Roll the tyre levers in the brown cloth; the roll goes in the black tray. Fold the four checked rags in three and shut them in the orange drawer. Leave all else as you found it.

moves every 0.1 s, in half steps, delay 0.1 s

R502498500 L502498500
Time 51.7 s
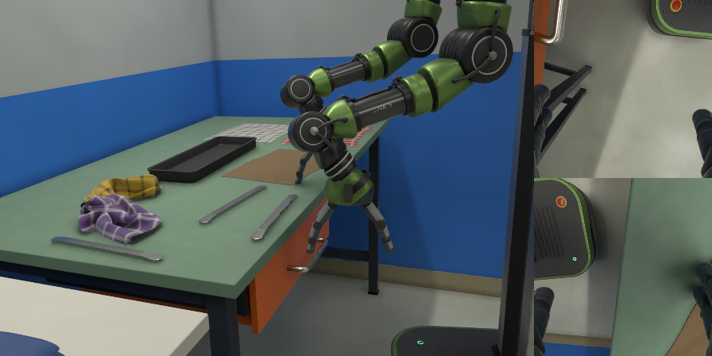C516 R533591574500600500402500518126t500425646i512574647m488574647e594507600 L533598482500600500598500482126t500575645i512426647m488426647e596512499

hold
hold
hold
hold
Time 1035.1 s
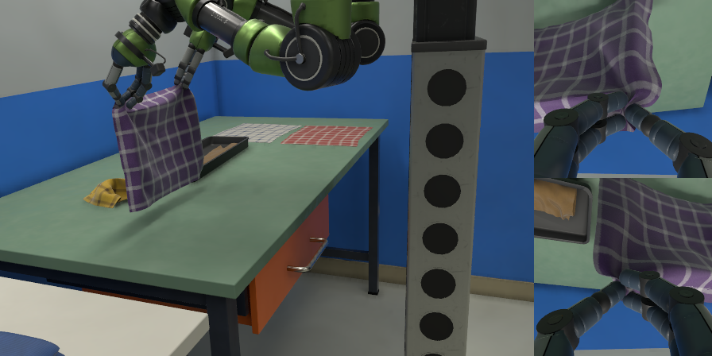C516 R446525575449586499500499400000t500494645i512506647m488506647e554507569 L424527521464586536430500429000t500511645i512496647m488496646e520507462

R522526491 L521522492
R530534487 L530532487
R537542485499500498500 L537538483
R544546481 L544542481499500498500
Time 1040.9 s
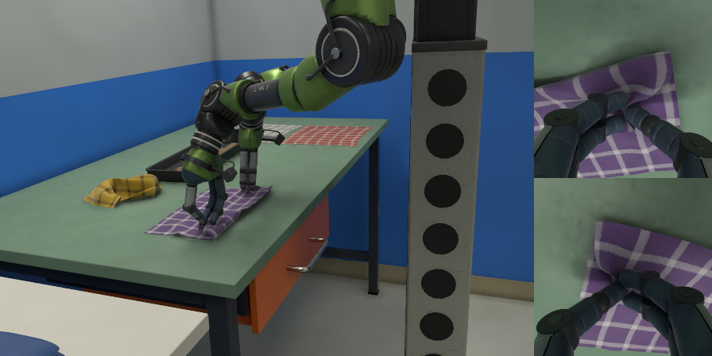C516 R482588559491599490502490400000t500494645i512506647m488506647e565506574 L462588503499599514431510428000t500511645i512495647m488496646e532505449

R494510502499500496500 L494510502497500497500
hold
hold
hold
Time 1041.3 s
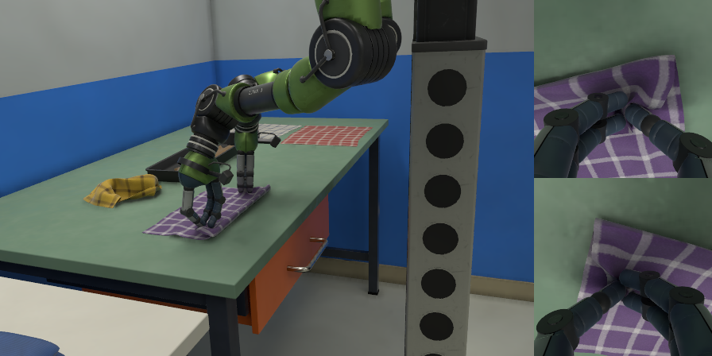C516 R481590560492599490502490401000t500494645i512506647m488506647e563506573 L461590504501599512431510428000t500511645i512495647m488496646e530506451

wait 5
R504500501502500499500t500512494i500490495m500490495 L501500498t500488495i500510495m500508496
R506500505t500500498i500501498m500501498 L499500496498500501500t500498498i500498498m500497499
Rt500486500i500514500m500513500 L498500494t500510500i500485499m500484500
R504500507502500499500t500481501i500517500m500517500 L498500492t500515501i500481500m500481501
R504500505502500499500t500483502i500516501m500516501 L500500492498500501500t500514502i500483501m500483502
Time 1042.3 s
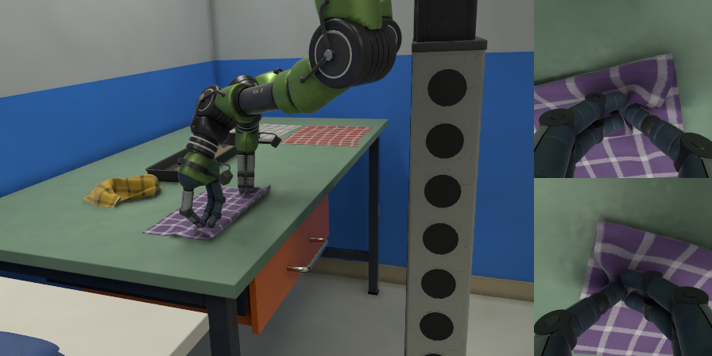C516 R481590560493599491502491400008t500487645i512512646m488512646e564506573 L461590503501599512431509428010t500515644i512488646m488488645e530506451

R504500507504500499500t500492500i500508500m500508500 L500500492t500507501i500491501m500491501
R504500505 L498498494496500501500i500497500m500497500
R504500505 L498500494
R504500505502500499500 L498500494
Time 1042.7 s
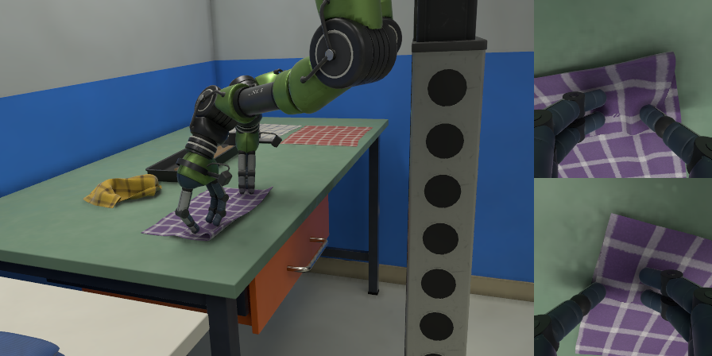C516 R482590561493599492502492400031t500475645i512523647m488524646e564506573 L461590502500599510431508428031t500524645i512476647m488476647e530506451

R504500507 L498500492498500501500
R504500505502500499500 Lt500501500
hold
hold
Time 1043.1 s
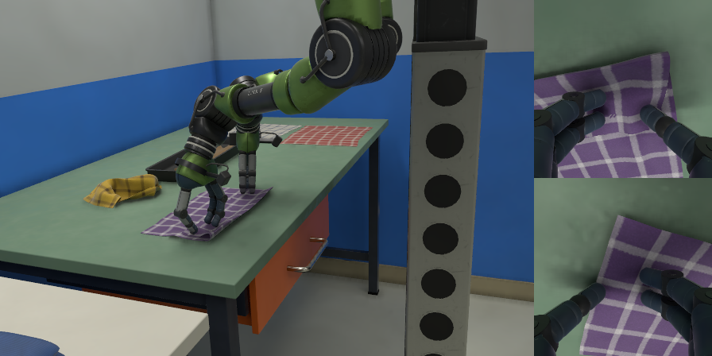C516 R482590562494600493502493400031t500475645i512524647m488524646e564506573 L460590501500600509431507428031t500525645i512476647m488476647e531506451

L502500499t500501500
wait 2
R500494500 L502496499
R500490500 L500490500
R499480502502500499500 L498480499499500502500
R495470506 L494470500
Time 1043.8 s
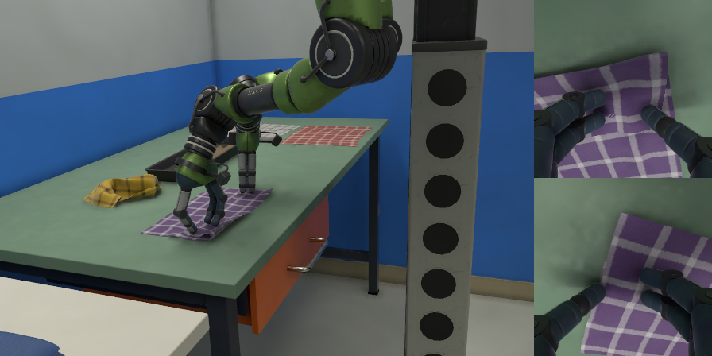C516 R482589562494600493502493400031t500475645i512524647m488524646e564506573 L460590501500600509431507428032t500526645i512476647m488476647e531506451

R488460508504500499500 L486460502496500501500t500499500
R480456510503502497500 L476456505496500501500
R466462512 L464464511496500499500
R454476513503504495500 L451476516494502500500
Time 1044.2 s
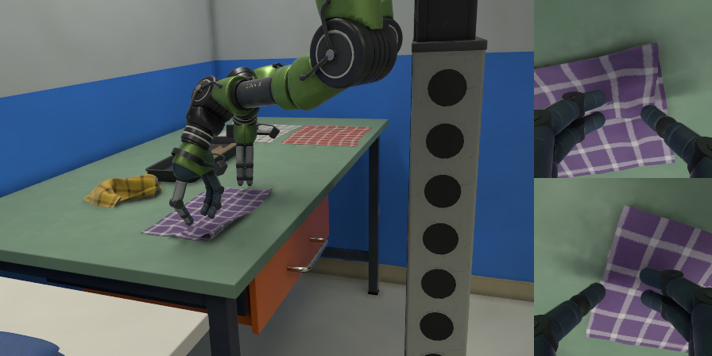C516 R480583564495600495501495400031t500475645i512524647m488524646e563506572 L457583501499600508431505428031t500525645i512476647m488476647e530506452

R446488514505504494500 L443488521494502500500
R442496515 L440496522494502500500
R440500515505504496500 L440498522494502500500
R442502515505504496500 L440500522494502500500
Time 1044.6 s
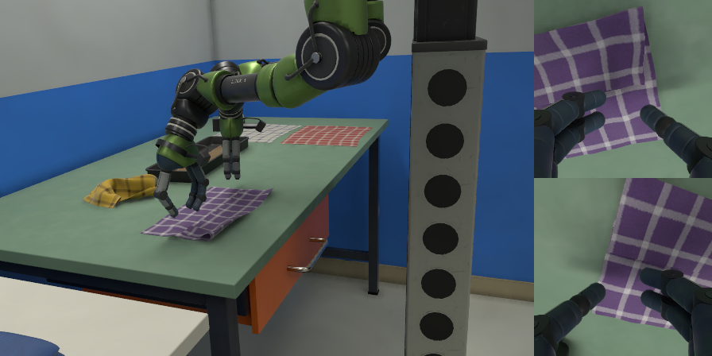C516 R472581566497600496499496400031t500475645i512524647m488524646e556507570 L450581504500600505431503428031t500525645i512476647m488476647e525507457

R444504514505504496500 L442504521494502502500
R448508513505504494500 L445508520494502502500
R459518510 L459518516
R473524506 L472524510
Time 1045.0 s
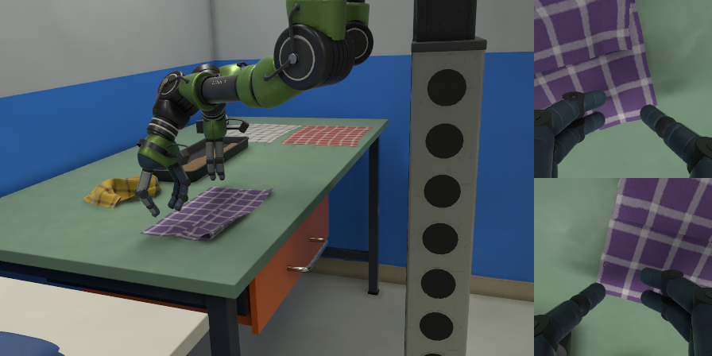C516 R463582568499600499497499400031t500475645i512524647m488524646e545507568 L440582507500600501430501429031t500525645i512476647m488476647e516507465

R487524504 L485524506498500501500
R494518502 L494518502
R500510500
hold
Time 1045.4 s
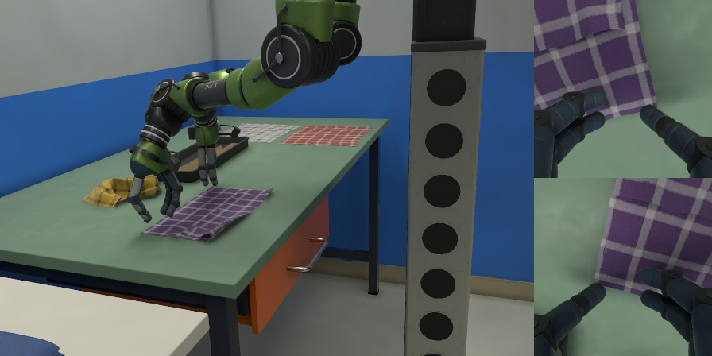C516 R459586569501600500496500400031t500475645i512524647m488524646e540506567 L436586509500600500430500429031t500525645i512476647m488476647e512507468

hold
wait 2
R502502499 L502502499
R502506499 L502506499
R502512499 L502512499
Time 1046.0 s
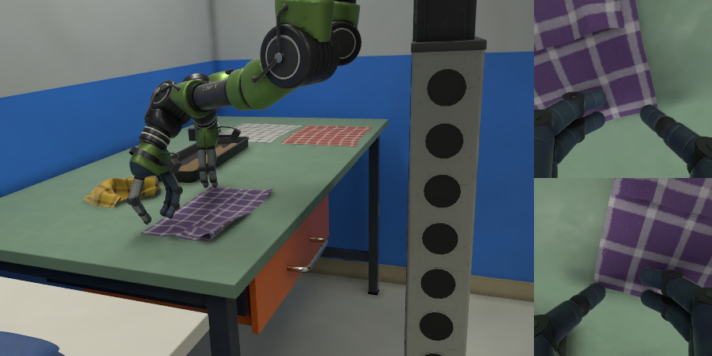C516 R459587569500600500496500400031t500475645i512524647m488524646e539506567 L436586509500600500430500429031t500525645i512476647m488476647e512507468

R501516498 L501516498
R501520498 L501520498
R501522498 L501522498
R502518499 L499518498
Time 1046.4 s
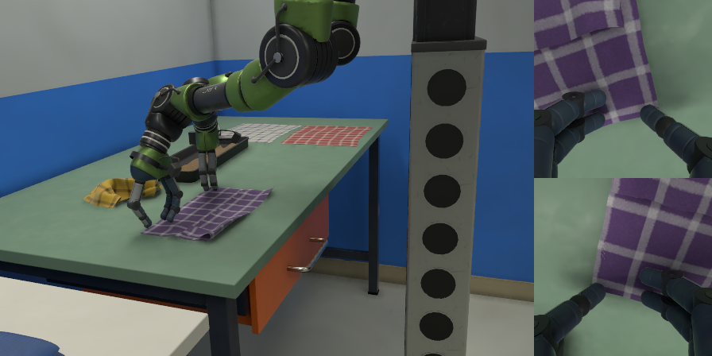C516 R459589569500600500496500400031t500475645i512524647m488524646e539506566 L436589509500600500430500429031t500525645i512476647m488476647e511506469

R504514499 L499514498
hold
hold
Rt500500501m500501501
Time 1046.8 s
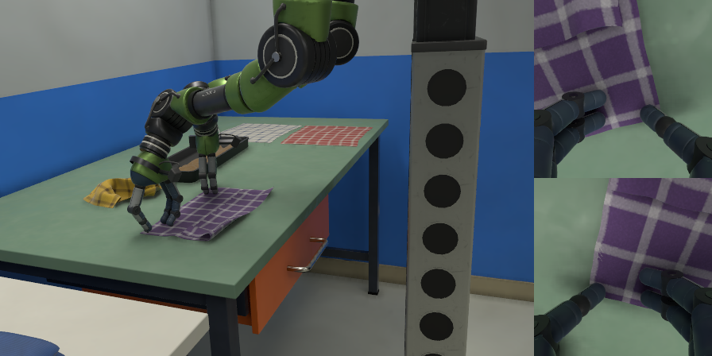C516 R459591569500600500496500400031t500475645i512523646m488523646e538506566 L435591509500600500429500429031t500525645i512476646m488477646e511506469

Lm500499501
Ri500501501
Lt500501500i500499501
hold
L502504499
Ri500502500m500502500
Rm500502501 Lm500499502
Rt500499500 Li500499501
R504504499
Rm500502501 Lm500498501
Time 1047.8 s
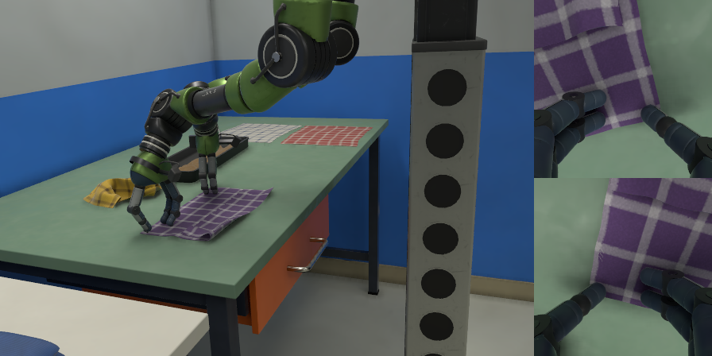C516 R459591569500600500496500400032t500475645i512524647m488523646e538506566 L435591509500600500429500429032t500525645i512476647m488477647e511506469

hold
Rm500503501
hold
Rt500504500i500496500m500497500 Lt500496500i500504500m500503500
R504506499i500495500m500496500 L502504499t500495500i500505500m500505500
Rt500505500i500495500m500495500 Li500505500
Rt500504500i500495500m500495500 Lt500495500i500505500m500505500
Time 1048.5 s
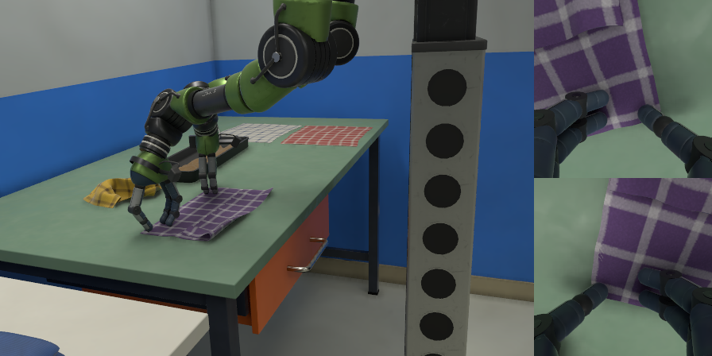C516 R459591569500600500496500400026t500478645i512522647m488521646e538506566 L435591509500600500430500429025t500521645i512479647m488479646e511506469

Rt500504500i500495500m500495500 Lt500495500i500505500m500505500
Rt500504500i500494500m500495500 L503504497t500495500i500506500m500505500
Rt500504500m500495500 Lt500495500i500506500m500505500
Rt500504500i500497499m500494499 Lt500495500i500506499m500500499
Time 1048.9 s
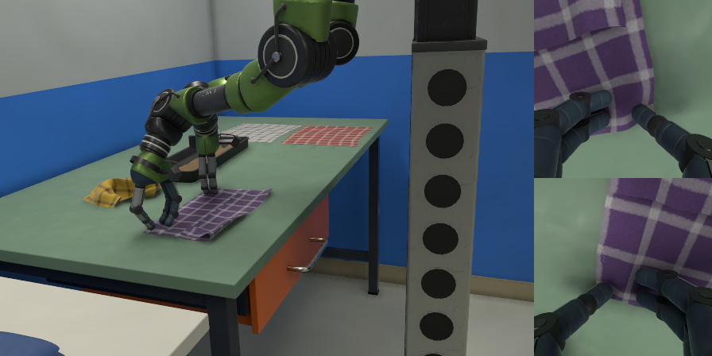C516 R458591568500600499496499400020t500482645i512520647m488519647e538506566 L435591509500600500430500429018t500516645i512482647m488481647e511506469

Rt500504500i500499499m500494499 Lt500495500i500502499
R505506503t500505500m500494499 Lt500495500m500499500
Rm500499500 Lt500495500
Rt500505500 Lt500495500i500501500m500499500
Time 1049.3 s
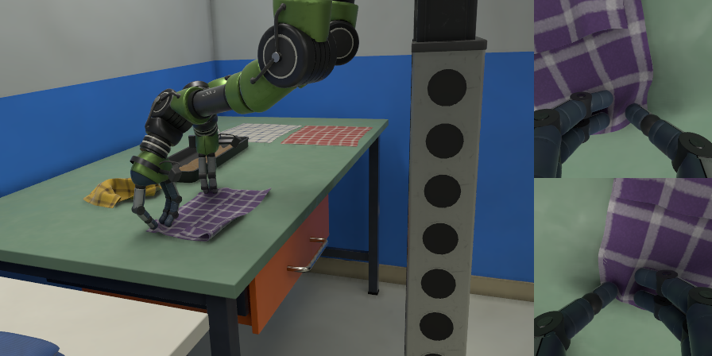C516 R458591568500600499496499400014t500487645i512519647m488517647e538506566 L435591509500600500430500429011t500510645i512482647m488481646e511506469

Rt500505500 Lt500495500
Rt500504500 Lt500495500
Rt500504500 Lt500495500i500501500
Rt500504500 Lt500497499i500503500m500502500
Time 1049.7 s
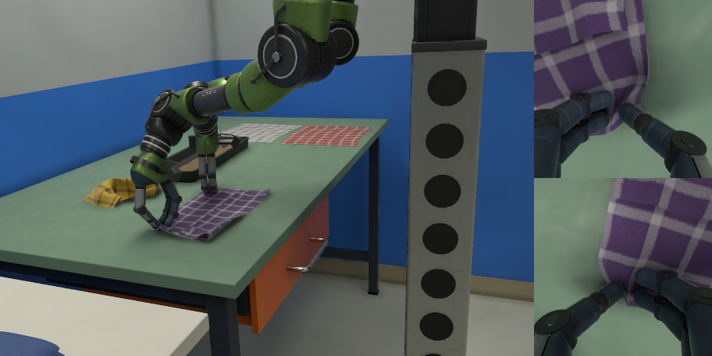C516 R458591568500600500496500400009t500492645i512519647m488517647e538506566 L435591509500600500430500429006t500504645i512482647m488480646e511506469

R504506501t500504500 Lt500493496i500508498m500507499
Rt500504500 Lt500488493i500513496m500512497
Rt500502499i500497499m500497499 L501504498t500489493
Rt500506497i500493498m500492498 Li500509497m500511497
